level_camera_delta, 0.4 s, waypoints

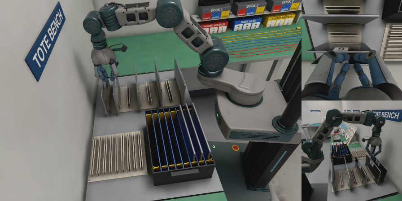R -239 594 772, 1 100 0, -62 0 -78, 23, tips 0 -21 157, 21 0 157, 0 21 158, -21 0 158. Base. Camera 795, -5 70 71, 100 7 0

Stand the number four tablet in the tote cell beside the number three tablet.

R454520535500501501501t500500500i500500500m500500500r500500500 B500500500
